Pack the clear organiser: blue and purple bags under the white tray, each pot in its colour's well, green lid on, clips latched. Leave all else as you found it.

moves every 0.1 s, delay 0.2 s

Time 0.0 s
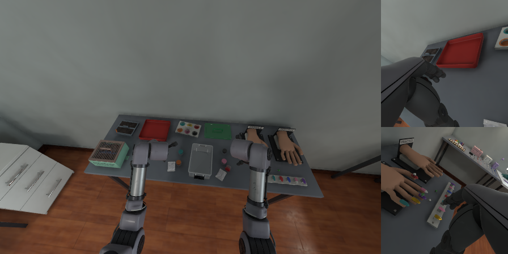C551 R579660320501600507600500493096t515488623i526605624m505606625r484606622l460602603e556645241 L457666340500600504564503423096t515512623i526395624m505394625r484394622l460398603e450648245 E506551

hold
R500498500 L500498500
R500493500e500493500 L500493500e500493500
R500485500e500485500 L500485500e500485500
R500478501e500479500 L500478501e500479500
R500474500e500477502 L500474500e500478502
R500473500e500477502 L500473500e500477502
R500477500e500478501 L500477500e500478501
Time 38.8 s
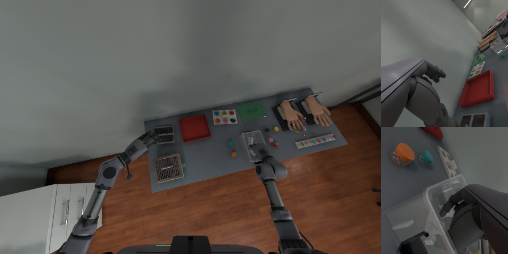C568 R607717297530591530451488586020t515522624i523571625m505543574r489540566l473537560e590642190 L449676293537581545436558450096t515512623i526395624m505394625r484394622l460398603e403636182 E500569

R496460507500503501500
R491460514499506504500
R482465527499510507500
R476474537498514509500
R472487541497516510500
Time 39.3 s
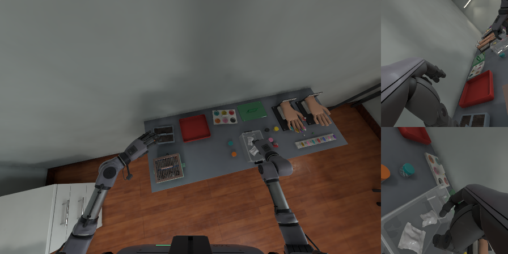C569 R604701301529592527456487589020t515522624i523571625m505543574r489540566l473537560e594640188 L449676293537581545436558450096t515512623i526395624m505394625r484394622l460398603e403636182 E500569

R472494542497517510500
R472498543498517510500
R471499543498517510500
R471500543498517510500
R471500543497517510500
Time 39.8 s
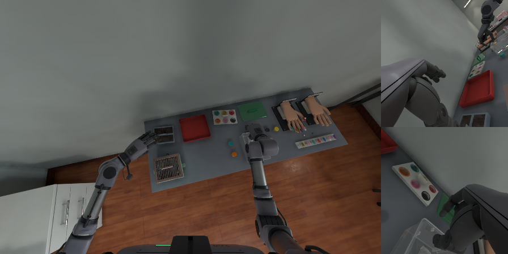C568 R592696319519597517483486597020t515522624i523571625m505543574r489540566l473537560e576649208 L449676293537581546436558450096t515512623i526395624m505394625r484394622l460398603e403636182 E500569

R472500543497517510500
R472499542498517510500
R471499543498518510500
R472502542498517510500
R476510538498515509500
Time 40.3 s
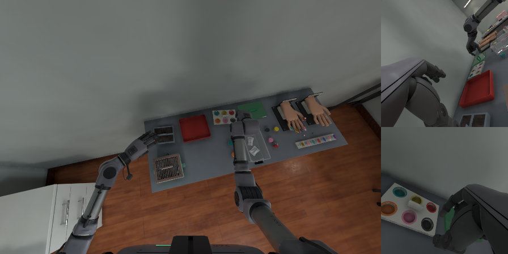C568 R576696341505600509515491598020t515522624i523571625m505543574r489540566l473537560e558647233 L449676293537581546436558450096t515512623i526395624m505394625r484394622l460398603e403636182 E500569

R481520530499512507500
R488526518499508504500
R493527508500504502500
R498518501500501501500
hold
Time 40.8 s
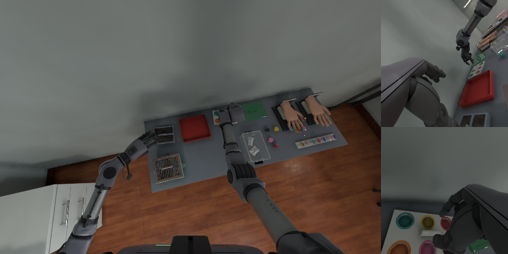C568 R564704359492600505540499592020t515522624i523571625m505543574r489540566l473537560e550637254 L449676293537581546436558450096t515512623i526395624m505394625r484394622l460398603e403636182 E500569

hold
hold
R501506500t500502500
R502511500t500505500i500497500
R502514500
R501513501t500504500i500497500
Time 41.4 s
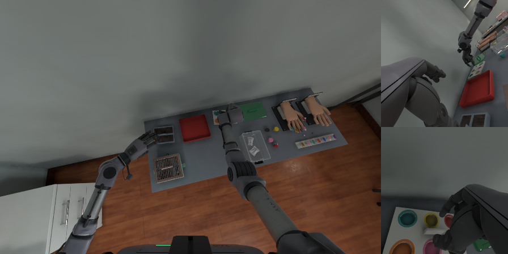C568 R564708359491599505540499592020t515523624i523571625m505543574r489540566l473537560e550636256 L449676293537581545436558450096t515512623i526395624m505394625r484394622l460398603e403636182 E500569

R500511500t500503500i500497500
R500507500t500503500i500497500
R500504500t500503500i500497500
Rt500503500i500497500
Rt500503500i500497500
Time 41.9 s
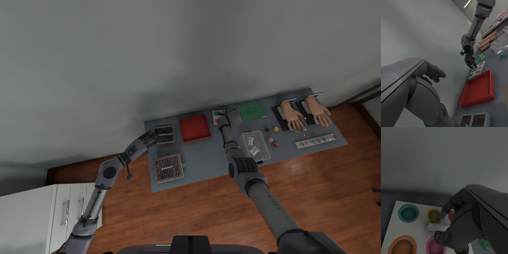C568 R564714359491599505540499592011t515529624i522566625m505543574r489540566l473537560e551634260 L449676293537581545436558450096t515512623i526395624m505394625r484394622l460398603e403636182 E500569

Rt500503500i500497500
Rt500503500i500497500
Rt500503500i500497500
Rt500504500i500497500
Ri500496500
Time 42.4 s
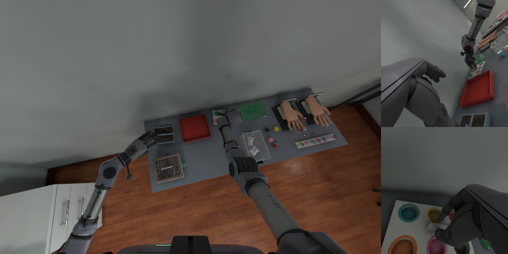C568 R564714359491599505540499592005t515533624i522562625m505543574r489540566l473537560e551633260 L449676293537581545436558450096t515512623i526395624m505394625r484394622l460398603e403636182 E500569

Rt500504500i500496500
Rt500504500i500496500
Rt500504500i500496500
Rt500501500i500496500
Rt500504498i499495498m500500499l500500499
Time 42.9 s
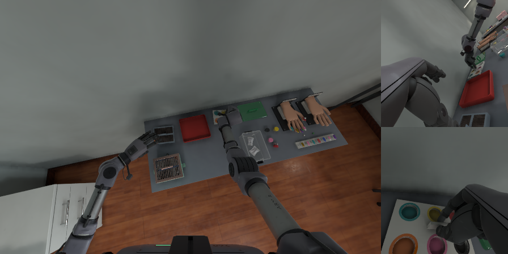C568 R564714359491599505540499592000t515538624i521557625m505543574r489540566l473537560e551633260 L449676293537581545436558450096t515512623i526395624m505394625r484394622l460398603e403636182 E500569

Rt501510496i499490496m500500497r500500497l500500498
Rt502516494i499487494l500500497
Rm500500497r500500497
Ri499487494m500500497r500500497l500500497
Rm500500497
Rm500500497r500500497l500500498
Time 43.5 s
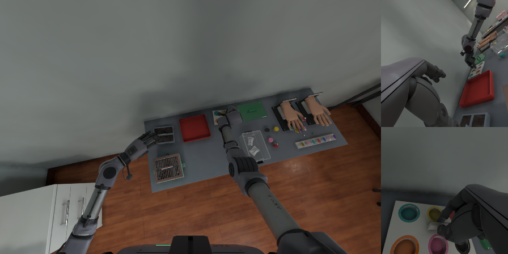C568 R564714359491599505540499592000t514540624i521554625m505544571r489540563l473537557e551633260 L449676293537581545436558450096t515512623i526395624m505394625r484394622l460398603e403636182 E500569

R500492500m500500497r500501497l500500498
R501478499500499500500
R503467496500496500500t504514495m500500497r500501497l500501498
R507461491500492500500
R511464485500488500500
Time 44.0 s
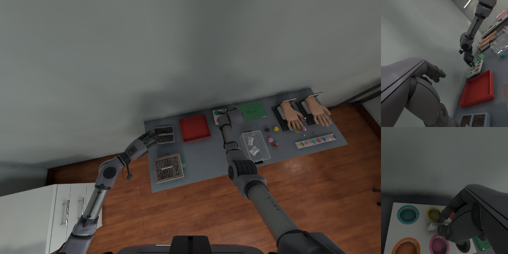C568 R565710359491599506540498592000t514540624i521554625m505544567r488541558l473537554e551635257 L449676293537581545436558450096t515512623i526395624m505394625r484394622l460398603e403636182 E500569

R514471481500484500500m500501498r500501499l500501499
R515481478500481500500
R516487478500479501500
R517493477499479501500t504514495i499486494r500501500l500501499
R517496477499480500500
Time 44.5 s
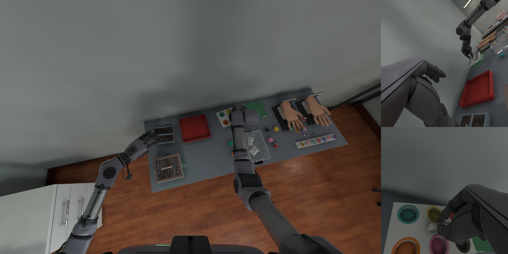C568 R570694350491599504514498599000t514540624i521554625m505545563r488542556l473539552e557643245 L449676293537581545436558450096t515512623i526395624m505394625r484394622l460398603e403636182 E500569

R516498478500481500500
R516498478500480501500
R517498477500480501500
R517498478500480500500
R516499478499481500500
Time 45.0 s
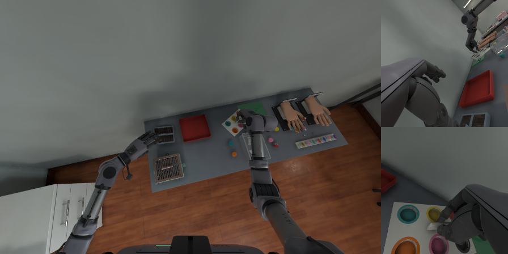C569 R578692338490599500479498598000t514540624i521554625m505545563r488543556l472540551e573645236 L449676293537581545436558450096t515512623i526395624m505394625r484394622l460398603e403636182 E500569

R516499478499481501500
R517498478500480501500
R517498478500480500500
R516499477499480500500
R516499478499481501500
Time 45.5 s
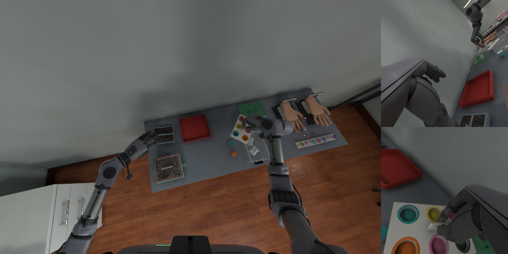C568 R586691328491600497449498586000t514540624i521554625m505545563r488543556l472540551e589642230 L449676293537581545436558450096t515512623i526395624m505394625r484394622l460398603e403636182 E500569

R516499478500481501500
R516498478500481500500t505514495
R516498477499480500500
R516499478499480500500
R516499478500480500500
